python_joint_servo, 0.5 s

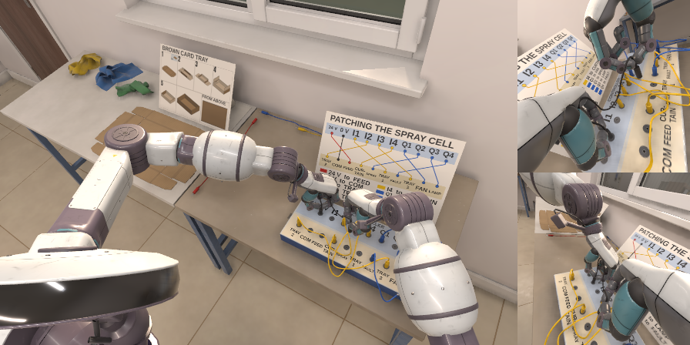R joints 67 45 -37 109 73 -75 4, 674 -139 151, -19 16 -97, 71 70 -2, 0, tips 24 45 134, 28 66 136, 9 55 79. L joints 106 36 -95 100 65 -47 28, 730 -16 75, -8 0 -100, -71 70 6, 0, tips 24 -44 133, 28 -64 134, 9 -56 78. Torso joints 422. Base. Camera 165 -299 1084, 46 43 -78, 54 -83 -14
right.servo_j([1.175, 0.779, -0.641, 1.910, 1.280, -1.303, 0.066])
right.gripper.move(0.000)
right.move_thumb(0.024, 0.045, 0.134)
right.move_index(0.028, 0.066, 0.136)
right.move_middle(0.009, 0.055, 0.079)
left.servo_j([1.847, 0.622, -1.666, 1.744, 1.135, -0.824, 0.492])
left.gripper.move(0.000)
left.move_thumb(0.024, -0.044, 0.133)
left.move_index(0.028, -0.064, 0.134)
left.move_middle(0.009, -0.056, 0.078)
torso.move(0.422)
base.move(0.000, 0.000, 0.000)

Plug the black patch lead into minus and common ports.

right.servo_j([1.178, 0.778, -0.641, 1.907, 1.281, -1.304, 0.065])
right.gripper.move(0.001)
right.move_thumb(0.024, 0.051, 0.132)
right.move_index(0.029, 0.060, 0.133)
left.servo_j([1.843, 0.620, -1.670, 1.745, 1.126, -0.832, 0.496])
left.move_thumb(0.025, -0.050, 0.132)
left.move_index(0.029, -0.059, 0.133)
